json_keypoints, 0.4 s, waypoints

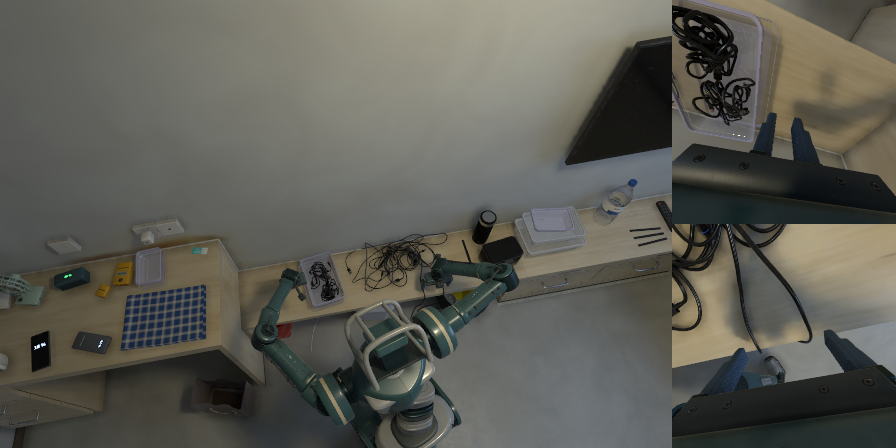R 282 -446 52, -1 0 -100, -37 -93 0, 107. L 598 106 141, 23 -6 -97, 24 97 0, 22. Base. Camera -224 236 1998, 46 -21 -86, -51 -86 -7
{"right": {"points": [283.3, -445.8, 172.1, 306.1, -387.2, 51.9, 258.7, -504.6, 52.4]}, "left": {"points": [569.5, 113.8, 257.3, 602.8, 126.7, 140.8, 592.4, 85.6, 141.0]}, "base": [0.0, 0.0, 0.000]}

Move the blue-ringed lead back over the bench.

{"right": {"points": [281.6, -446.4, 140.1, 305.0, -386.5, 19.9, 256.4, -506.8, 20.4]}, "left": {"points": [569.6, 113.6, 257.3, 602.8, 126.5, 140.8, 592.5, 85.4, 141.0]}, "base": [0.1, 0.0, 0.000]}
